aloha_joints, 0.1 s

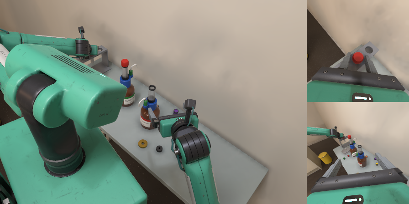R joints 38 6 -38 138 -137 83 12, 414 94 1145, 35 87 -34, 93 -37 0, 110. L joints 71 102 -93 106 -148 51 88, 450 769 948, 46 61 -64, 80 -60 0, 44. Torso joints 643. Base. Camera 16 -303 1768, 44 53 -73, 80 -59 6
[1.231, 1.782, -1.619, 1.853, -2.585, 0.897, 1.527, 0.40, 0.662, 0.101, -0.670, 2.413, -2.390, 1.450, 0.202, 1.00, 0.643, 0.000, 0.000, 0.000]

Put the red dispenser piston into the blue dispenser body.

[1.231, 1.782, -1.617, 1.852, -2.581, 0.898, 1.524, 0.04, 0.662, 0.101, -0.670, 2.413, -2.390, 1.449, 0.202, 1.00, 0.643, 0.000, 0.000, 0.000]
